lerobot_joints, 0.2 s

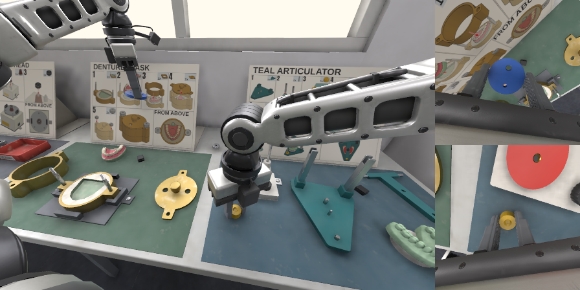R joints 117 -2 -107 101 115 -68 48, 316 78 15, 0 0 -100, 72 -70 0, 25. L joints 135 57 -116 66 106 -110 -35, 451 450 204, 0 0 -100, -67 -74 0, 59. Torso joints 237. Base. Camera 121 36 328, 75 33 -57, 40 -91 0
{"right_j1.pos": 117.1, "right_j2.pos": -1.7, "right_j3.pos": -107.4, "right_j4.pos": 101.3, "right_j5.pos": 114.9, "right_j6.pos": -68.4, "right_j7.pos": 48.0, "right_grip.pos": 22, "left_j1.pos": 134.5, "left_j2.pos": 57.1, "left_j3.pos": -116.4, "left_j4.pos": 66.4, "left_j5.pos": 106.3, "left_j6.pos": -110.3, "left_j7.pos": -35.5, "left_grip.pos": 53, "t1.pos": 236.9, "forward.pos": 0.0, "left.pos": 0.0, "turn_left.pos": 0.0}

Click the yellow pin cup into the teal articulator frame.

{"right_j1.pos": 117.0, "right_j2.pos": -1.7, "right_j3.pos": -107.4, "right_j4.pos": 101.3, "right_j5.pos": 114.8, "right_j6.pos": -68.4, "right_j7.pos": 48.1, "right_grip.pos": 0, "left_j1.pos": 134.5, "left_j2.pos": 57.1, "left_j3.pos": -116.4, "left_j4.pos": 66.4, "left_j5.pos": 106.3, "left_j6.pos": -110.3, "left_j7.pos": -35.5, "left_grip.pos": 45, "t1.pos": 236.9, "forward.pos": -0.2, "left.pos": 0.0, "turn_left.pos": 0.0}
